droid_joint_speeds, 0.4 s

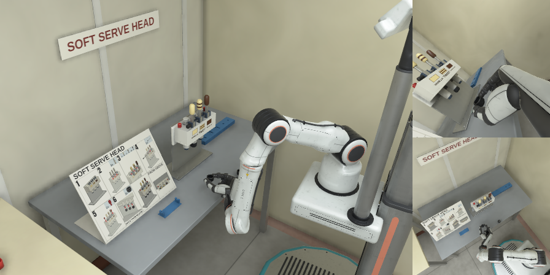R joints -49 61 111 133 -104 110, 557 129 81, 96 -23 -12, -23 -97 0, 13, tips 21 43 176, 22 90 177, 9 64 90, -14 60 80, -31 59 72. Torso joints 528. Base. Camera -67 1296 1128, 41 -74 -53, -87 -50 1

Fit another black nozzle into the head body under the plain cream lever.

[0.40, 0.19, -0.91, 0.44, -0.36, -0.51, 1.00, 0.000, 0.000, 0.000, 0.000, 0.000, 0.000, 0.000, 0.000, 0.000, 0.000, 0.000, 0.000, 0.000, 0.000, 0.000, 0.000, 0.000, 0.000, 0.000]
